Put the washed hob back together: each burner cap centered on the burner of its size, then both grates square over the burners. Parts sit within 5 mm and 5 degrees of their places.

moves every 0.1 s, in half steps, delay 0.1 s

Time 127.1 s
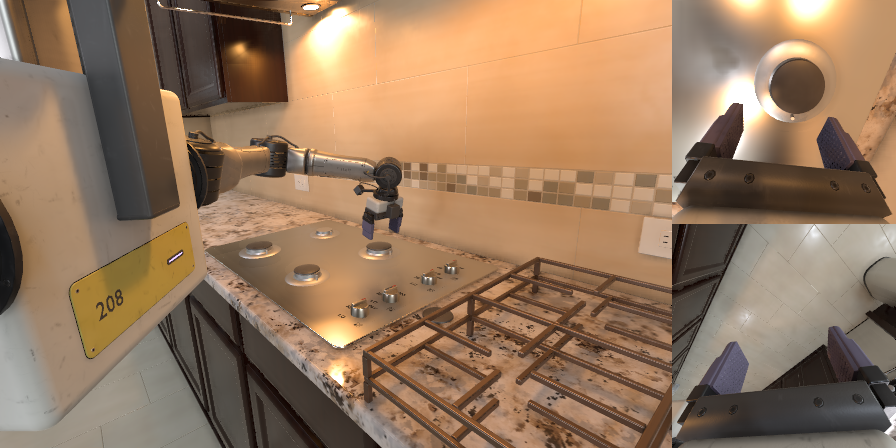C515 R495528215500600500494500400094e418500193 L527572495489598517584500554087e452514495

L525494391492496496500
L527502391492496498500
L527506391492498498500
L527506389492498496500
L525506391494498496500e551506485
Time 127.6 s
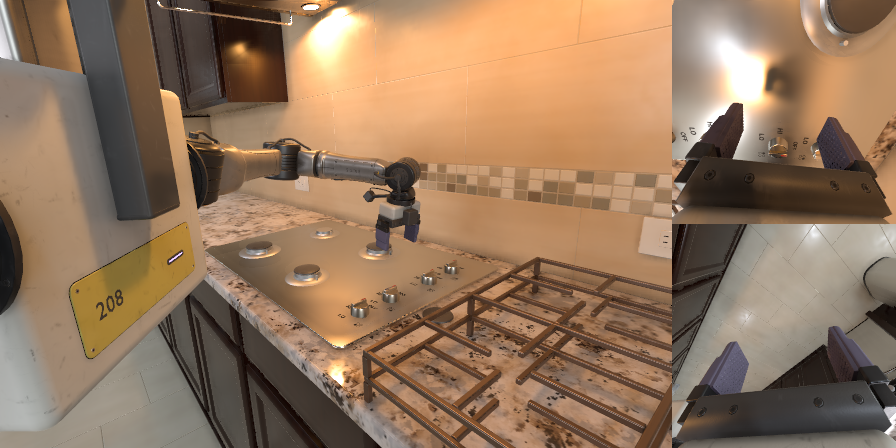C515 R495528215500600500494500400094e418500193 L534572466492599511583500556087e462517493

L525506391494498496500e557510479
L527506391492496496500e557514477
L527510391492496496500
L527510391494498496500
L524514393494498496500
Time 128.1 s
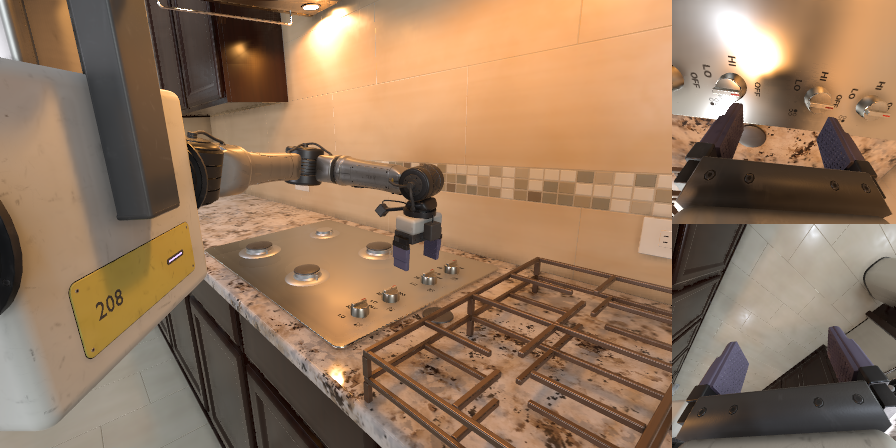C515 R495528215500600500494500400094e418500193 L540575437496600505581500559087e479521485

L524520393492498496500
L522530405494498496500
L519538421494498496500
L513540449
L506536474e517510485
